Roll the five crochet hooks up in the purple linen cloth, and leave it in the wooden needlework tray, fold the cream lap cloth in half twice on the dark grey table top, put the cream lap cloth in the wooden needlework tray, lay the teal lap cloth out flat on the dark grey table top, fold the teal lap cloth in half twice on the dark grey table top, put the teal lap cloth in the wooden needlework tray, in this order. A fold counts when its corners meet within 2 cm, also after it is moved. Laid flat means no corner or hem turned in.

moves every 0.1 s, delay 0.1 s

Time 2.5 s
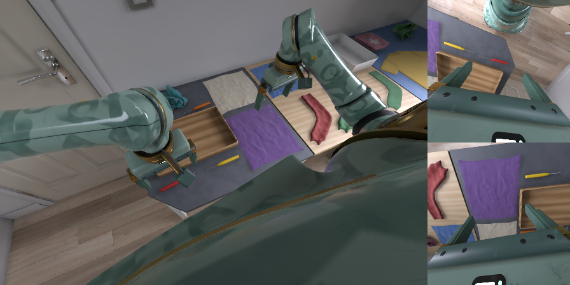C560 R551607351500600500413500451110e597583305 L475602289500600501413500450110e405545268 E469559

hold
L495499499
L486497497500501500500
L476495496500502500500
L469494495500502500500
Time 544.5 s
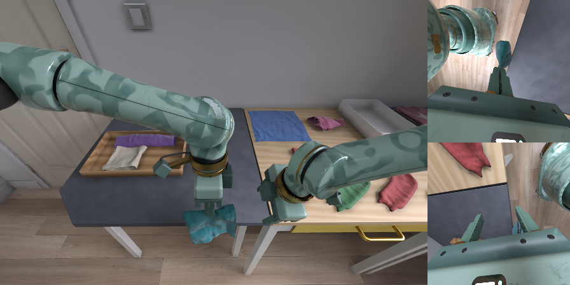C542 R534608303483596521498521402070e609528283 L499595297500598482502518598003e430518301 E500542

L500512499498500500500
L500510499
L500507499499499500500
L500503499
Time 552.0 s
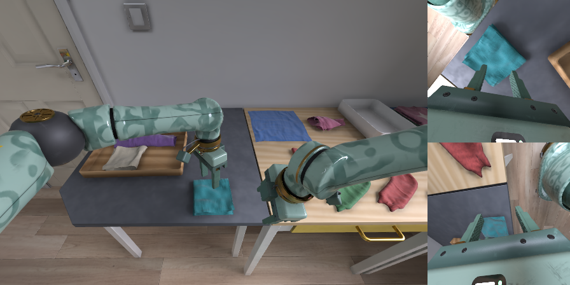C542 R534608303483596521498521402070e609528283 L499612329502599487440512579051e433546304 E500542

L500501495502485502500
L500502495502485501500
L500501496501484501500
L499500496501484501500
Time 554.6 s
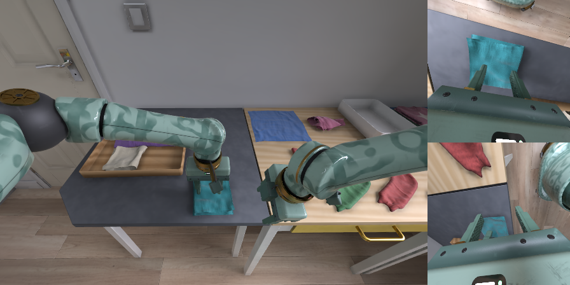C542 R534608303483596521498521402070e609528283 L498616323500600500400500501051e432538304 E500542

L501505501
L501505500
L501505500
L501505500
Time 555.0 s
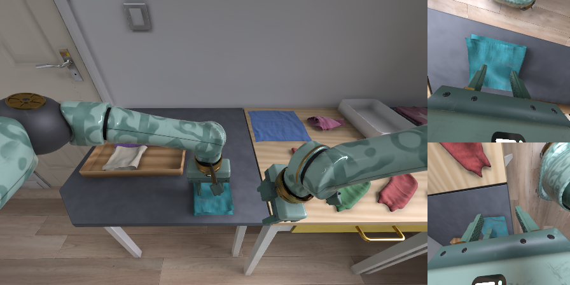C542 R534608303483596521498521402070e609528283 L499619323500600500400500501051e432539304 E500542

L501505500
L500505499
L500505499
L500505500
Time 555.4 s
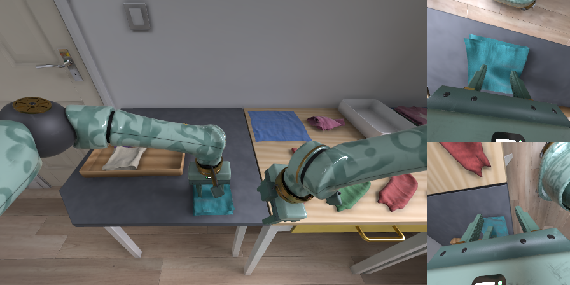C542 R534608303483596521498521402070e609528283 L499621323500600500400500501051e433541304 E500542

L500505500
L499505499
L499505499
L500504500500500500497
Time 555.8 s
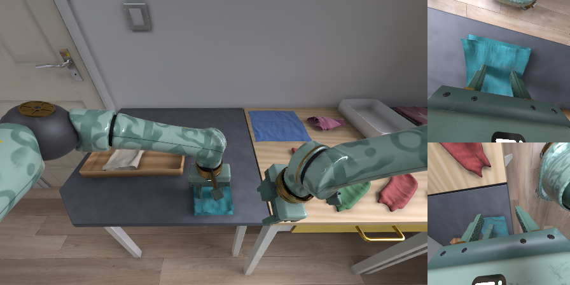C542 R534608303483596521498521402070e609528283 L499624323500600500400500501051e433543304 E500542

L500503500500500500496
L500500499
L500499499500500500503
L500500500
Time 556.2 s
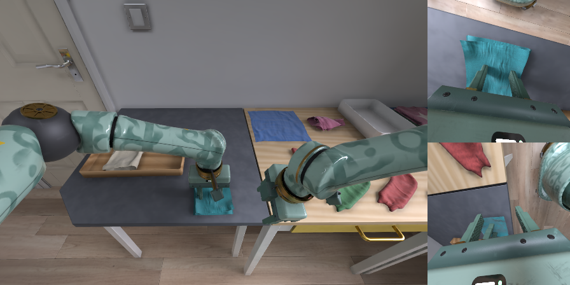C542 R534608303483596521498521402070e609528283 L499624323500600500400500501047e433543305 E500542

hold
hold
hold
L500500500500504500500
L500500499500507500500
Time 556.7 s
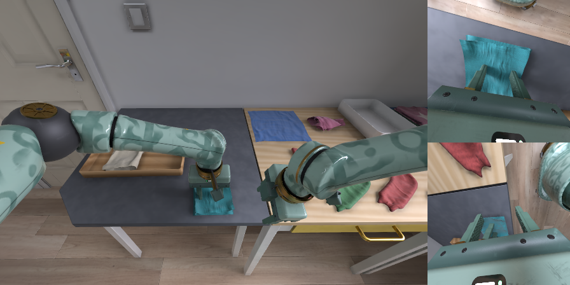C542 R534608303483596521498521402070e609528283 L499624323500600500400500502050e433543304 E500542

L500500499500510500500
L500500499501512500500
L500500499501513500500
L500500499500513500500
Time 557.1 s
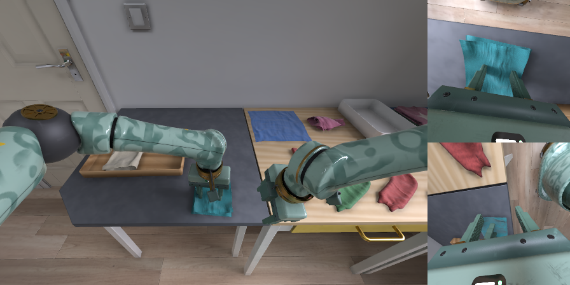C542 R534608303483596521498521402070e609528283 L499624323500600500401500516050e433544304 E500542

L500500499500513500500
L500500499500513500500
L500500499500514500500
L500500499500514500500
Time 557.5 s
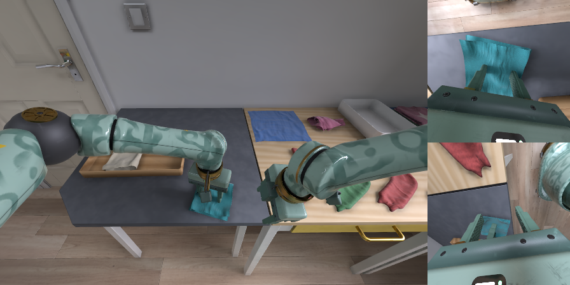C542 R534608303483596521498521402070e609528283 L499624323500600500406500535050e433545304 E500542

L500500499500513500500
L500500498500513500500
L500500498500514500500
L500500498500514499500
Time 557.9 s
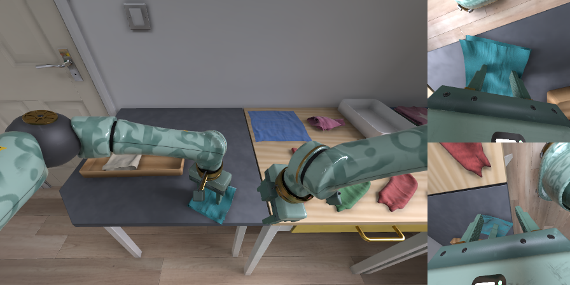C542 R534608303483596521498521402070e609528283 L499624323500600500415500553050e432547304 E500542

L500500498500513499500
L500500497500513500500
L500500497500513500500
L500500497500514500500
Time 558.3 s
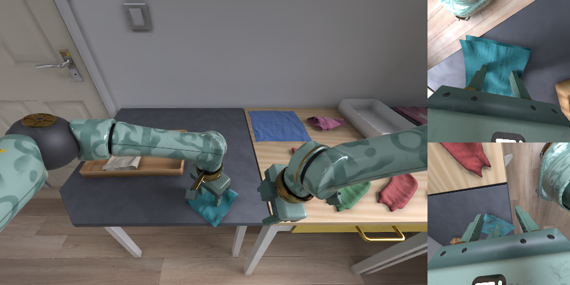C542 R534608303483596521498521402070e609528283 L499624322500600500428500569050e431548304 E500542

L500500498500514500500
L500500498500513500500
L500500497500513500500
L500500497500514500500
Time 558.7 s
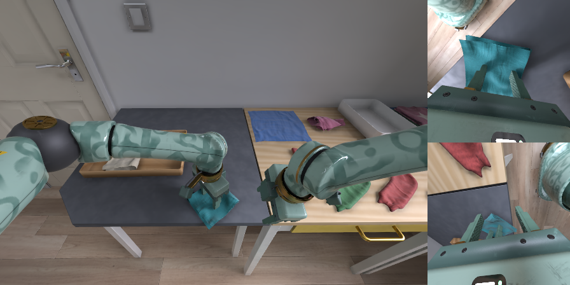C542 R534608303483596521498521402070e609528283 L499624321500600500443500583050e431549304 E500542

L500500497500513500500
L500500497500513500500
L500500496500514500500
L500500495500514500500
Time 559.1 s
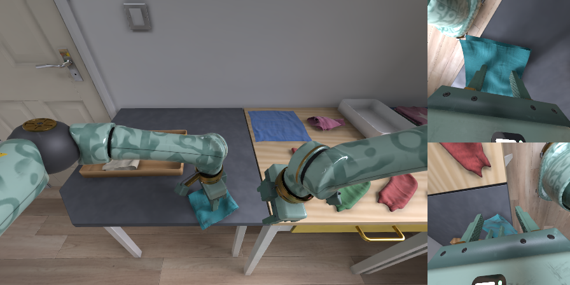C542 R534608303483596521498521402070e609528283 L499624320500600500461500592050e431550304 E500542

L501500494500513499500
L501500493500513499500
L500500493500513500500
L500500494500513500500
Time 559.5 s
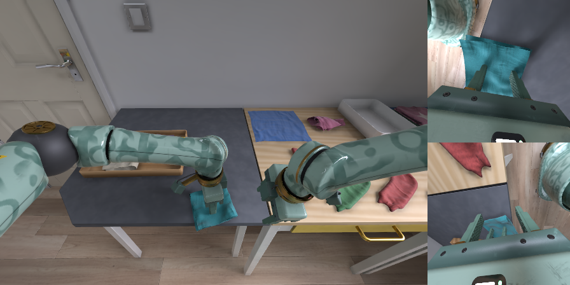C542 R534608303483596521498521402070e609528283 L499624317500600500481500598050e430551303 E500542

L500500494500513500500
L500500494500513500500
L500500495500511500500
L500500496500508500500
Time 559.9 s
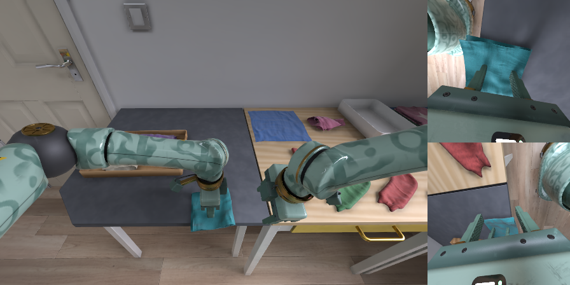C542 R534608303483596521498521402070e609528283 L499624315500600501503499600050e429552303 E500542

L500500497500504500500
hold
hold
hold
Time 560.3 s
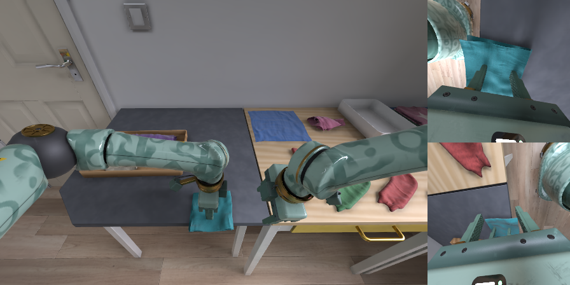C542 R534608303483596521498521402070e609528283 L499624314500600501508499600050e429553303 E500542

hold
L500498499
L500495499
L500493500499500500500
L500491500
L499491500
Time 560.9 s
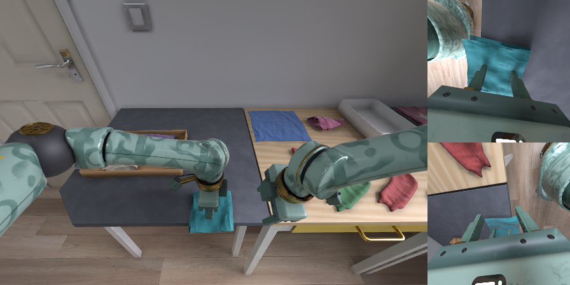C542 R534608303483596521498521402070e609528283 L499623314500600500508500600050e429552303 E500542

L499490499501500500504
L498491497503500500500
L496491495505499500510
L494491494508498500500
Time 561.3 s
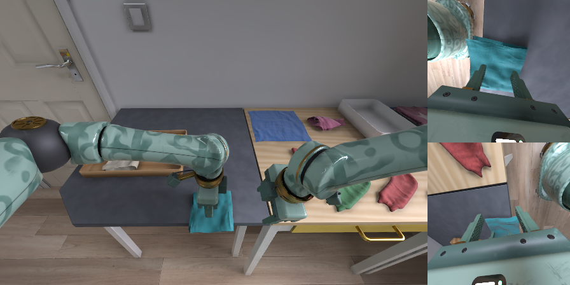C542 R534608303483596521498521402070e609528283 L499619314500600502508498600054e428549303 E500542

L493490492510498500509
L492490491511498500500
L491491491512498500509
R497500498502500500500 L491491491512498500500
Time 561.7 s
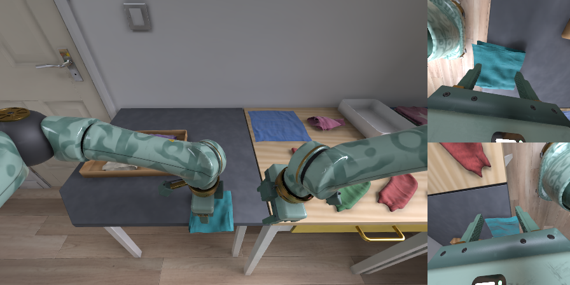C542 R534608303483596521498521402070e609528283 L496615311501599516505484599073e424544303 E500542

R494500497504500500505 L491492490512498500503
R491500495506500500500 L492494489512498500500
R490500494507500499504 L492496488512499500500
R489500494508500499500 L493498488512500500500
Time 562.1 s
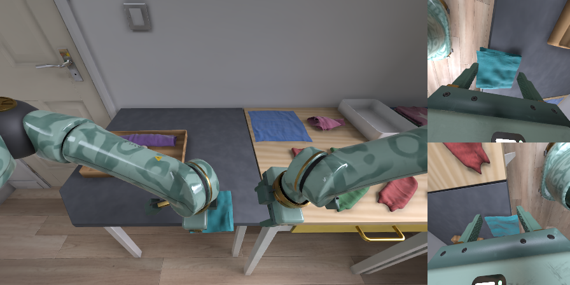C542 R531608302483595526498526403075e607528285 L492612307501594534502466594085e423540303 E500542

R488500494508500500503 L493500488512500501500
R488500494508500500500 L493500488511500501500
R488500494508500500504 L494501489510500500500
R486501494508500501500 L496504494507500500500
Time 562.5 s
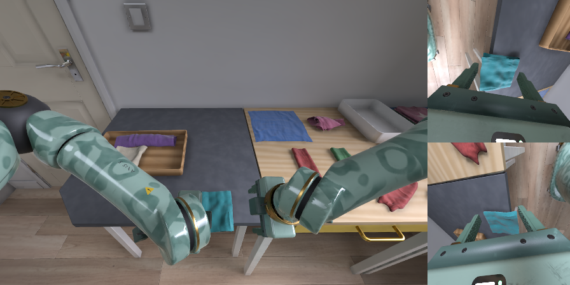C542 R527608300484592537499537407082e601529290 L489611302501586550502450586085e427538304 E500542

R485503496508500501504 L497506499504500501500
R484505497507499502500 L499508503502500501500
R483506499507498503505 L499509505
R483507500507498503500 L500508505
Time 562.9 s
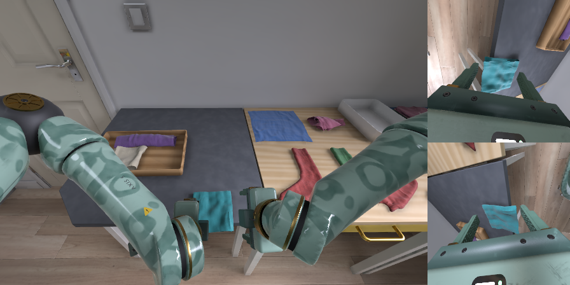C542 R520610299483587547499548412090e592533295 L488614301501582557502443582085e430539304 E500542

R483507500506498503500 L500505503
R486506500505498503500 L500502501
R490504500504498503500
R494502500503499502500 L500500500
